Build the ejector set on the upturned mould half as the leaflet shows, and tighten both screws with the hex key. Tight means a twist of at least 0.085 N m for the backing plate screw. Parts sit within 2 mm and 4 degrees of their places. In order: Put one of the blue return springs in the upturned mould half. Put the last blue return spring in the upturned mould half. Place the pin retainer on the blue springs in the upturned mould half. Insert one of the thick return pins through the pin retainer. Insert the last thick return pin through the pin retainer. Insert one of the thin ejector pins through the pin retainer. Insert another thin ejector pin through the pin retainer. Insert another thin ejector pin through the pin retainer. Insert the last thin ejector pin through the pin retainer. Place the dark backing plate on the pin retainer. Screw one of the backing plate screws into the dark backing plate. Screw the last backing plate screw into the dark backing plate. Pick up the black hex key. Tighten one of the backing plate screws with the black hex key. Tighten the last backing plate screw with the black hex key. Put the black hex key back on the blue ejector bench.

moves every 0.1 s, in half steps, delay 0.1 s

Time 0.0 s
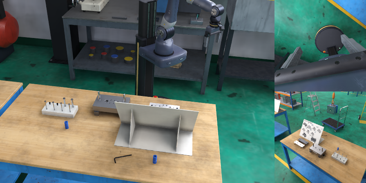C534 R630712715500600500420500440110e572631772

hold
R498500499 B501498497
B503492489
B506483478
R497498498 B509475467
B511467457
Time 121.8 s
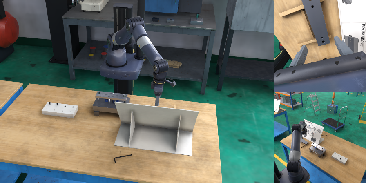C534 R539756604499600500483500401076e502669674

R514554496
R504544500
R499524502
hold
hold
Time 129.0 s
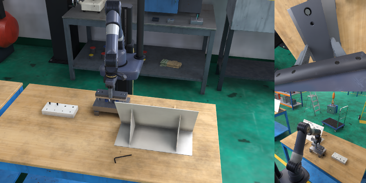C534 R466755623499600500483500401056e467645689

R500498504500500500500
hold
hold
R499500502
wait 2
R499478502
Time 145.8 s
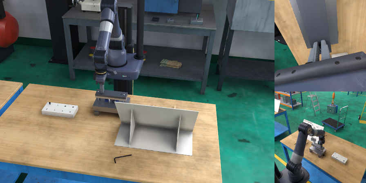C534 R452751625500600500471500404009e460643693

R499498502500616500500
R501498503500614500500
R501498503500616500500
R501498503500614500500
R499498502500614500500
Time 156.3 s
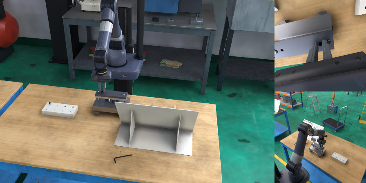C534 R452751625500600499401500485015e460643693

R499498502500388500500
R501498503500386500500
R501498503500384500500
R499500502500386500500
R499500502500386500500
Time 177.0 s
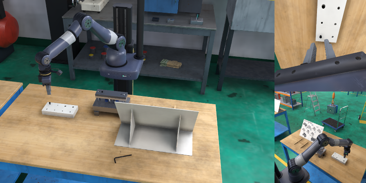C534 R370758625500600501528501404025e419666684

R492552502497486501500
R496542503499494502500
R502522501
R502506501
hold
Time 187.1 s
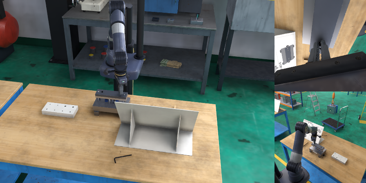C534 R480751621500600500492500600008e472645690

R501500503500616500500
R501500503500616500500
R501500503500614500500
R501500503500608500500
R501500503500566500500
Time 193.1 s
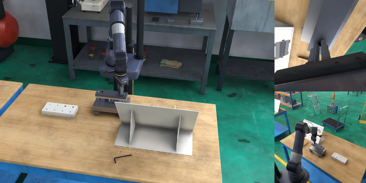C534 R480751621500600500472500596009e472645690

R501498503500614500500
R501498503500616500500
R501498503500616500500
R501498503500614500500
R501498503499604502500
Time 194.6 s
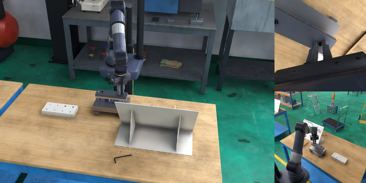C534 R480751621500600500567500574015e472645690

R499500502500386500500
R499498502500386500500
R499498502500386500500
R499498502500384500500
R499498502501386498500
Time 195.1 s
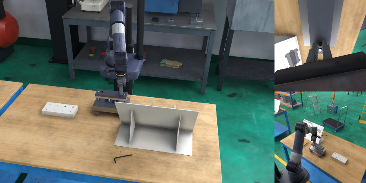C534 R480751621500600500476500597015e472645690

R499498502501386498500
R499500502500386500500
R499500502500388500500
R499498502501386498500
R499498502501386498500
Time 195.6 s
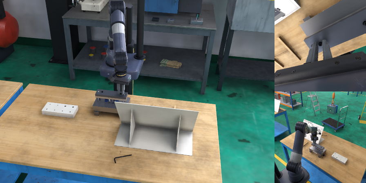C534 R481751621500600500401500513015e472645690

R499498502498386499500
R499498502498386499500
R498498503500384500500
R499500502500386500500
R499500502500388500500
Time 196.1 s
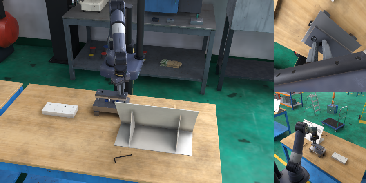C534 R480751621500600500435500424015e472645690

R499498502500386500500
R499498502500386500500
R499498502501388498500
R499498502501386498500
R499498502498386499500
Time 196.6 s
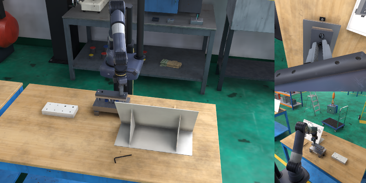C534 R481751621500600501547501411015e472645690

R499498502498394499500
R499500502500436500500
R497500501500478500486
hold
hold
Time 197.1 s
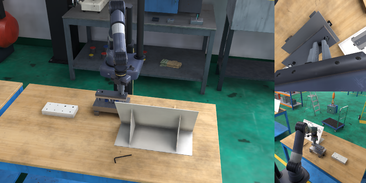C534 R480751621500600500584500446009e472645690

hold
R499498502500508500500
R499498502500548500500
R499498502500592500500
R499498502500612500500
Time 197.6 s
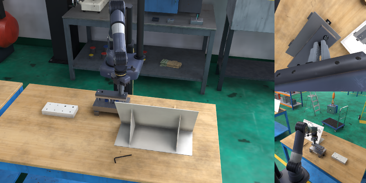C534 R480751621500600500560500420008e472645690

R499498502500614500500
R499498502500616500500
R499498502500616500500
R499498502500616500500
R499498502502614501500
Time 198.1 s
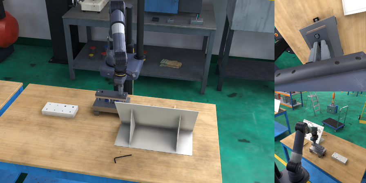C534 R480751620501600500456500410008e472645690

R499498502502614501500
R499498502499614502500
R499498502499616502500
R499498502500614500500
R501498503500614500500
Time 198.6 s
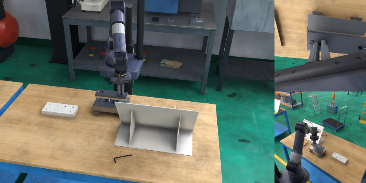C534 R480751620500600500400500497008e472645690

R501498503500614500500
R501498503500612500500
R499498502500614500500
R499498502500616500500
R499498502500616500500
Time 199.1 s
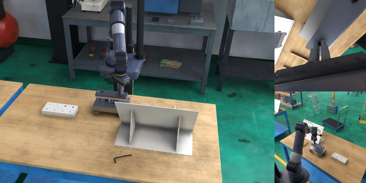C534 R480751620500600500452500588008e472645690

R501498503500614500500
R501498503499616502500
R501498503499614502500
R499498502500612500500
R499498502500614500500
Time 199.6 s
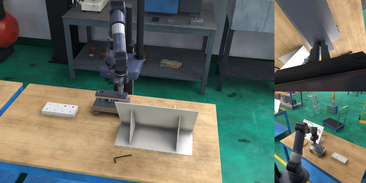C534 R480751621500600500555500584008e472645690

R499498502500608500500
R501498503500566500500
hold
hold
hold
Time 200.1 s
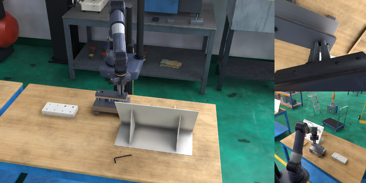C534 R480751621500600500589500545008e472645690

R499498502500500500514
R499498502500500500506
hold
hold
R499498502500474500500
R499498502498428499500
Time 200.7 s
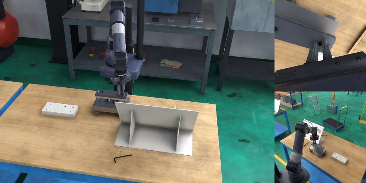C534 R480751621500600500589500545014e472645690

R499500502498396499500
R499500502500388500500
R499498502500386500500
R499498502501386498500
R499498502501386498500
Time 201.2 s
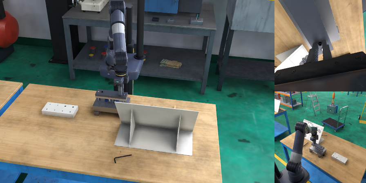C534 R481751621500600500508500600014e472645690

R499500502500386500500
R498498503500386500500
R499498502500388500500
R499498502501384498500
R499500502501384498500
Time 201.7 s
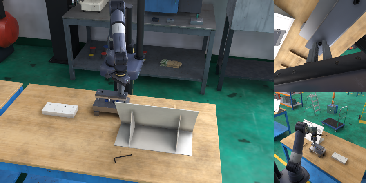C534 R481751621500600500415500553014e472645690

R499500502498388499500
R499498502498386499500
R499498502500386500500
R497498501500384500500
R499498502500386500500
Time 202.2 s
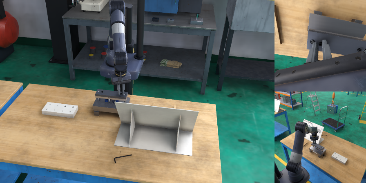C534 R481751621500600500413500450014e472645690

R499498502500384500500
R499498502500386500500
R499500502501386498500
R499500502501386498500
R499498502500386500500
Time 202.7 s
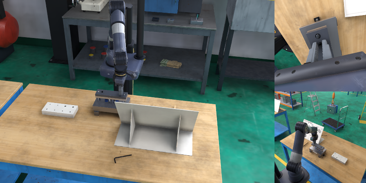C534 R481751621500600501505501400014e472645689

R499498502498386499500
R499498502498384499500
R498498503500412500500
R499498502500460500500
R499498502500490500486
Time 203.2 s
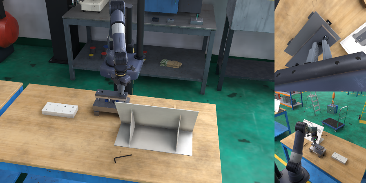C534 R481751621500600500583500444014e472645690

hold
hold
R499500502
R499500502500526500500
R499500502500572500500
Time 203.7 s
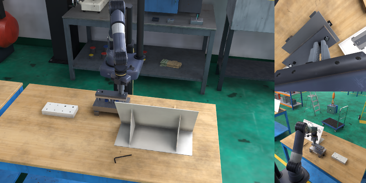C534 R480751621500600500583500443008e472645690

R499500502500604500500
R499500502500612500500
R499500502500614500500
R499500502499616502500
R499500502499614502500
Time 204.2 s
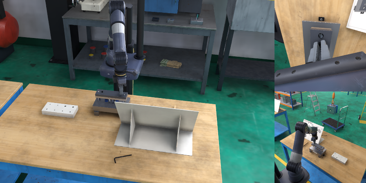C534 R481751621500600500498500400008e472645690

R499500502500614500500
R498500503500614500500
R498500503500614500500
R498500503500612500500
R499500502500614500500
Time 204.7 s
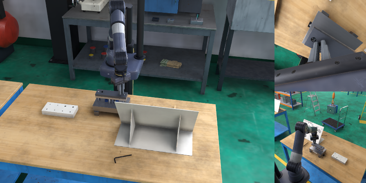C534 R480751620500600500410500455008e472645690

R499500502500614500500
R500500504500612500500
R500498504500616500500
R501498503500614500500
R501498503501616498500
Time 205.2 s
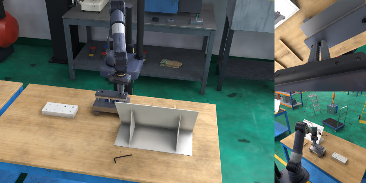C534 R480751620500600500419500559008e472645690

R501498503500614500500
R501498503500614500500
R501498503500614500500
R501498503500614500500
R501498503500614500500
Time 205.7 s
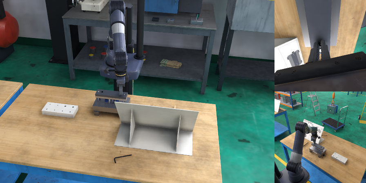C534 R480751621500600500514500599008e472645690

R501498503500616500500
R502498501500614500500
R500498500500588500500
R500498500498542499500
hold
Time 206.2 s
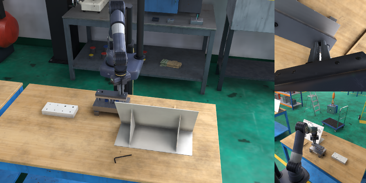C534 R480751621500600501588500547008e472645690

hold
R500498500500500500515
R499498502500500500506
hold
hold
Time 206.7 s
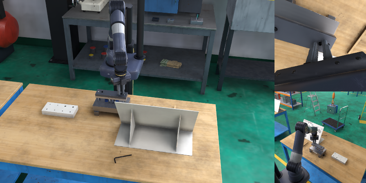C534 R480751621500600500589500545014e472645690

R499500502500492500500
R499500502500452500500
R499498502500408500500
R499498502498388499500
R499498502498388499500
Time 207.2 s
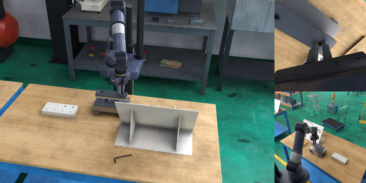C534 R480751621500600500558500581014e472645690

R499498502500388500500
R499500502501386498500
R499500502501386498500
R499498502500384500500
R499498502500386500500
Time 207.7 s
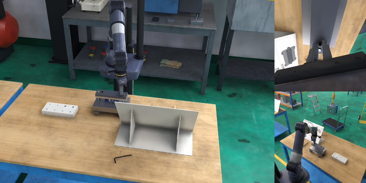C534 R480751621500600500465500594014e472645690

R499498502500386500500
R499500502500386500500
R499500502501386498500
R499498502501386498500
R499498502498386499500
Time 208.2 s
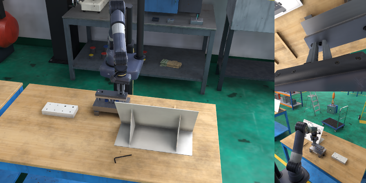C534 R480751621500600500400500501014e472645690

R499498502498388499500
R499498502500384500500
R499500502500388500500
R499500502500388500500
R499498502500386500500
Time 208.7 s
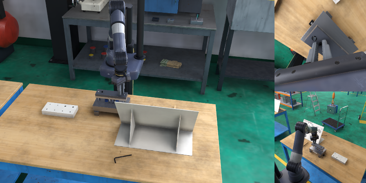C534 R481751621500600500443500418014e472645690

R499498502500384500500
R499498502500386500500
R499498502501386498500
R499498502501384498500
R497500501498394499500
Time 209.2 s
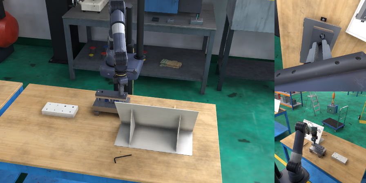C534 R481751621500600501555500417014e472645690

R499500502498434499500
R498498503500478500486
hold
hold
hold
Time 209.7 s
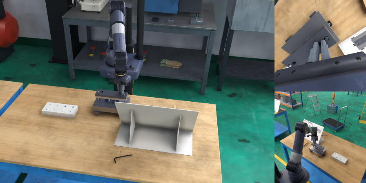C534 R480751621500600500584500446008e472645690

R499498502500508500500
R499498502500548500500
R499498502500592500500
R499498502500612500500
R499498502499614502500
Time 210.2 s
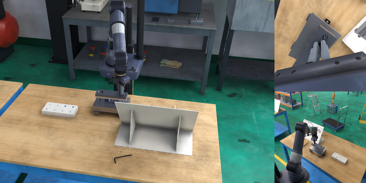C534 R481751621500600500550500414008e472645690

R499498502499614502500
R499498502500614500500
R499498502500614500500
R499498502500614500500
R499498502500614500500
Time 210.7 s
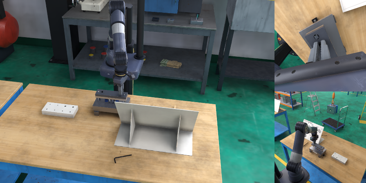C534 R481751620500600500447500415008e472645690

R498498503500616500500
R498498503500616500500
R498498503500616500500
R499498502500616500500
R499498502500616500500
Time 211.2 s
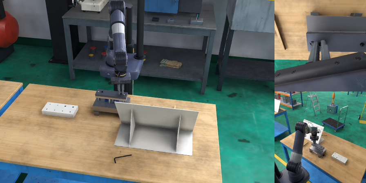C534 R480751620500600500400500509008e472645690

R501498503500612500500
R501498503500614500500
R501498503500614500500
R501498503500614500500
R501498503500616500500
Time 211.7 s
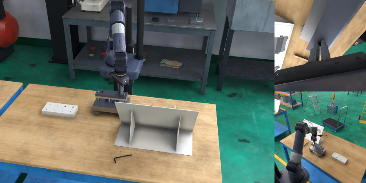C534 R480751621500600500461500592008e472645690

R501498503500616500500
R501498503500616500500
R501498503500616500500
R501498503500614500500
R499498502500608500500
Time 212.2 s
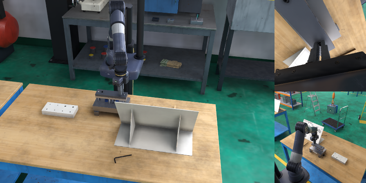C534 R480751621500600500564500576008e472645690

R499498502500564500500
R499498502500524500500
hold
hold
R499498502500500500515
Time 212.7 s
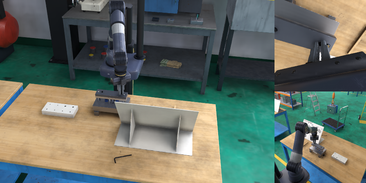C534 R480751621500600500589500545008e472645690

R499498502500500500506
R499498502500490500500
R499498502500450500500
R499498502500410500500
R499498502498388499500
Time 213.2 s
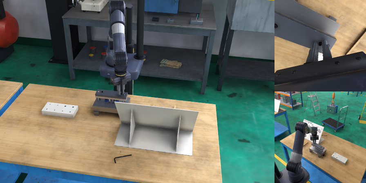C534 R480751621500600500575500566014e472645690

R499498502498384499500
R499498502500386500500
R499500502501386498500
R499500502501388498500
R499498502500384500500
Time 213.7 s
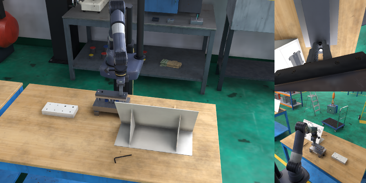C534 R480751621500600500477500597014e472645690

R499498502500384500500
R499498502500386500500
R499500502501388498500
R499498502501384498500
R499498502498384499500
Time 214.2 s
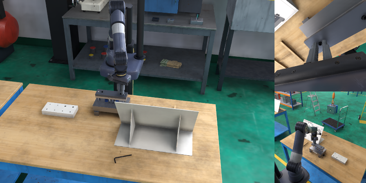C534 R481751621500600500406500535014e472645690

R499498502498386499500
R499500502500386500500
R499500502500384500500
R499498502500384500500
R499498502500384500500
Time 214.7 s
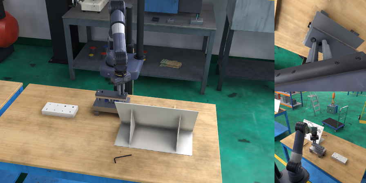C534 R481751621500600500434500425014e472645690

R499498502500386500500
R499498502500386500500
R499498502501386498500
R499500502501386498500
R499500502498386499500
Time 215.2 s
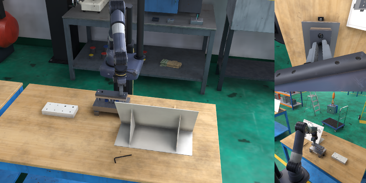C534 R481751621500600501536501407014e472645689

R499498502498392499500
R498498503500432500500
R497500501500476500486
R499500502
R499498502
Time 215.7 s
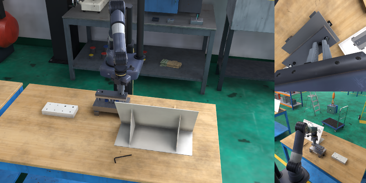C534 R480751621500600500584500446009e472645690

R499498502500500500500
R499498502500508500500
R499498502500550500500
R499498502500592500500
R499498502500610500500
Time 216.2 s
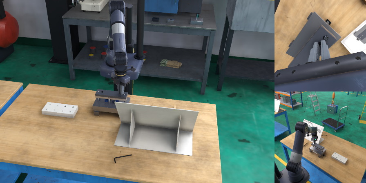C534 R480751621500600500559500419008e472645690

R499498502500616500500
R499498502500616500500
R499498502500616500500
R499498502500616500500
R499498502502618501500
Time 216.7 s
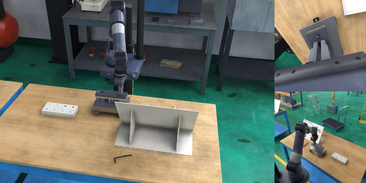C534 R480751621500600500455500411008e472645690

R499498502502614501500
R499498502499618502500
R499498502499614502500
R499498502500616500500
R499498502500614500500
